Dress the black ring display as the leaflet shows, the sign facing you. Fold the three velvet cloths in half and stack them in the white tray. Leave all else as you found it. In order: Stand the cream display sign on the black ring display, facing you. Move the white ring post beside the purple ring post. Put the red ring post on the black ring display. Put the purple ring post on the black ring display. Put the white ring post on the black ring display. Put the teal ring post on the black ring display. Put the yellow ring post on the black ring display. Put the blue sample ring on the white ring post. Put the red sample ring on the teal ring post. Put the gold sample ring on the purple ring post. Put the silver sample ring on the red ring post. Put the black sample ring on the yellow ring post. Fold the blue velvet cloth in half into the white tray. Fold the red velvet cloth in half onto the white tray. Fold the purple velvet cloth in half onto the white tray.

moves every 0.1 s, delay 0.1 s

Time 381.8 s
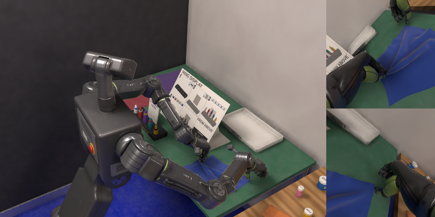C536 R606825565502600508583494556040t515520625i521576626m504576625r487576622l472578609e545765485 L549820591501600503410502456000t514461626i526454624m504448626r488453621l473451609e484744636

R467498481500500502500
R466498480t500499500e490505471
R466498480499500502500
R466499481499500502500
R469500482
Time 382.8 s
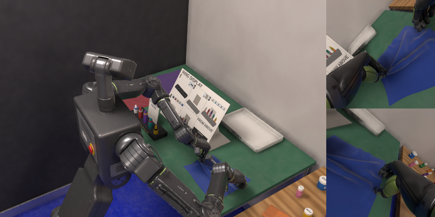C536 R580827549498600507583497556042t515518625i521576626m504576625r487576622l472578609e536767460 L549820591501600503410502456000t514461626i526454624m504448626r488453621l473451609e484744636

hold
hold
R500500500
R500502501499500500500
R499503502
R499502502499500499500
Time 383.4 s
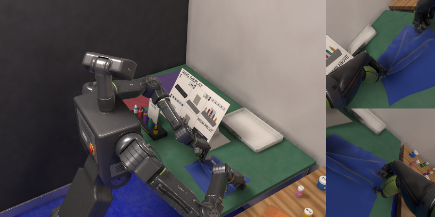C536 R580828550497600507583498556042t515518625i521576626m504576625r487576622l472578609e536768461 L549820591501600503410502456000t514461626i526454624m504448626r488453621l473451609e484744636

R500502501499500499500
R499502501
R499501501
hold
hold
Rt501513500i500496501m500495501r499495501l499491500
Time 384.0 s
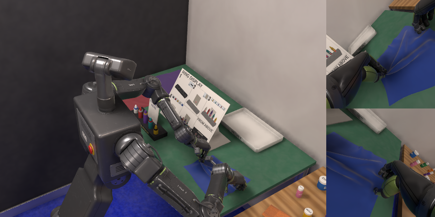C536 R580829550498600506583498556043t515518625i521576626m504575625r487576622l472578609e536768462 L549820591501600503410502456000t514461626i526454624m504448626r488453621l473451609e484744636

hold
Ri500495501m500495501r500494501l500491500
Ri500493500m500494500r501493500l501494500
Ri500492499m500493500r501493499
Ri500492499r500494499
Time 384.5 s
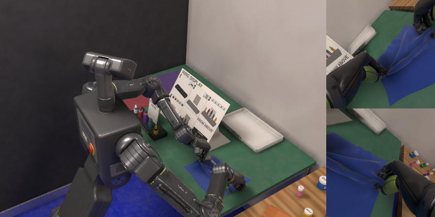C536 R581829550499600506583498556025t516530625i521568627m504571627r487567623l472566609e536768462 L549820591501600503410502456000t514461626i526454624m504448626r488453621l473451609e484744636

Rm500493499
Rm501492499r500499500
hold
Rm500495499
hold
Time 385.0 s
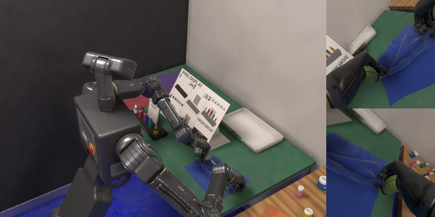C536 R581829550499600506583498556017t516531625i521562626m504565626r487563622l472565609e536769462 L549820591501600503410502456000t514461626i526454624m504448626r488453621l473451609e484744636

hold
R498501500
hold
R498500500
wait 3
Rt501510499i500495499m500494499r500496501l500495500
hold
Rm500494499r500495500l500495500
Ri500495500m501494499r500495499l501496500
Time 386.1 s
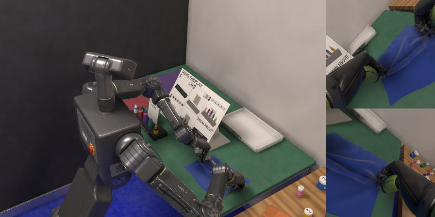C536 R580829550498600506583498556005t517539624i521557625m504559625r487559623l472561609e536769462 L549820591501600503410502456000t514461626i526454624m504448626r488453621l473451609e484744636

Rm501494498
Ri500495499m500494498
Rm500496499
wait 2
Rt501506498i499496498m500495496
Rm500495497 Li494510496
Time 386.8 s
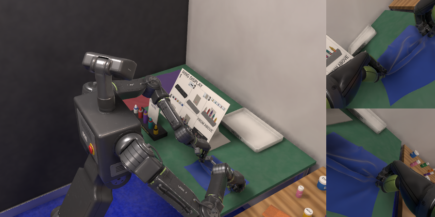C536 R580829550498600506583498556001t517538624i522554625m504554625r487555622l473557609e536769462 L549820591501600503410502456000t514461626i526454624m504448626r488453621l473451609e484744636

Ri499495498m500495497
Rm501495497
Ri500494498
Li496513494
hold
Ri499495498
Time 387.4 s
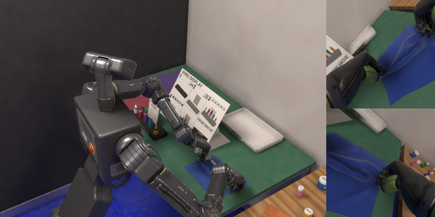C536 R580829550498600506583498556000t517539624i521554625m505553623r487555622l473557609e536769462 L549820591501600503410502456000t513460625i525451625m504448626r488453621l473451609e484744636

hold
Li493510496
hold
Li495512495
Li499516493
hold
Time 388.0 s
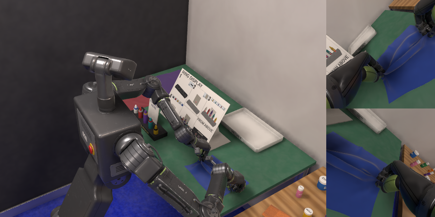C536 R580829550498600506583498556000t517538624i521554625m505552623r487555622l473557609e536769462 L549820591501600503410502456000t509458624i519449626m504446627r488453621l473451609e484744636

R499498500 L499498501i498514494
R499496500 L499497501i495509496
R498494500
R498493500 L499496500
R498493500 L499496500
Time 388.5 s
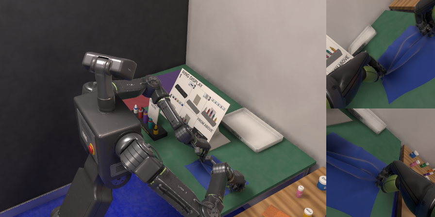C536 R580828550498600506583498556000t517538624i521554625m505552623r487555622l473557609e536768462 L550820591501600503410502456000t511457624i525454624m504445627r488453621l473451609e484744636

R498492499 L499496501
R498491499 L499496501
R498490499 L500495501
R497489498 L499496501
R497488498 L499497501
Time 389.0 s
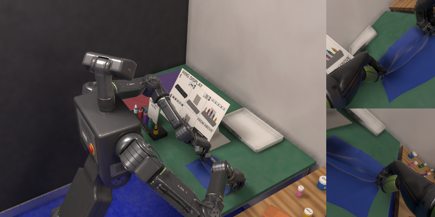C536 R580824550498600506583498556000t517538624i521554625m505552623r487555622l473557609e537767460 L550818591501600503410502456000t511457624i524454624m504445627r488453621l473451609e484743636

R496487498 L499496500
R496488499 L499496500
R497490499 L499497500
R498493499 L499498501
hold
